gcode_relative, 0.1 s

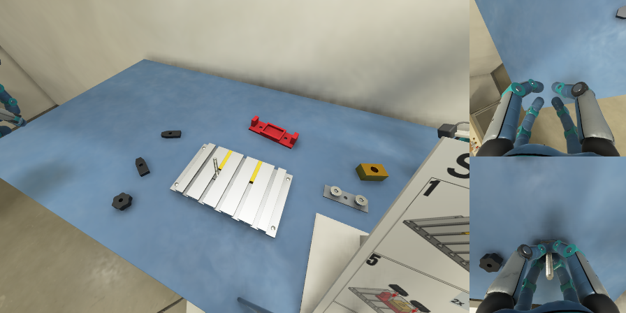R 308 -499 29, 1 0 -100, 42 -91 0, 2, tips 0 -7 123, 9 0 124, 0 9 123, -7 0 124. L 429 372 156, 48 11 -87, -19 -95 -23, 21, tips 0 17 123, 18 0 123, 0 -17 123, -18 0 123. Base. Head -6 52. Camera 151 -8 353, 61 -6 -79, -10 -99 0

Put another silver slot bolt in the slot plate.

T1 G91 G1 X0.2 Y0.6 Z3.1 A0.0 B0.0 C0.0 S0.0
T1 M100 (thumb) 0.0 -1.0 0.5
T2 G91 G1 X0.0 Y0.0 Z0.0 A0.0 B0.0 C0.0 S21.2
